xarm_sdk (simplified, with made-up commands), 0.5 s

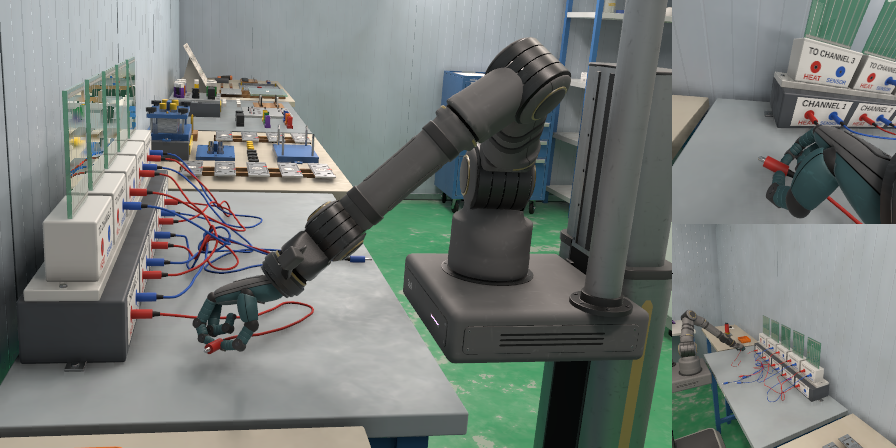R 503 242 25, 31 44 -84, 82 -57 0, 3, tips 15 27 90, 15 48 91, 6 38 53. Base. Camera 504 1140 439, -16 -95 -26, -99 15 5
arm.set_servo_cartesian([502.7, 242.2, 25.1, 179.8, -32.8, 55.4])
arm.set_gripper_position(28)
arm.move_thumb(14.9, 27.5, 90.1)
arm.move_index(15.4, 47.6, 91.4)
arm.move_middle(5.7, 37.9, 52.8)
base.move(0.0, 0.0, 0.0)

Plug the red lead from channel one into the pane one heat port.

arm.set_servo_cartesian([529.2, 136.4, 113.2, 179.8, -31.7, 31.7])
arm.set_gripper_position(0)
arm.move_thumb(16.4, 39.5, 84.6)
arm.move_index(17.9, 36.5, 84.9)
arm.move_middle(5.7, 37.4, 53.2)
base.move(0.0, -0.2, 0.0)
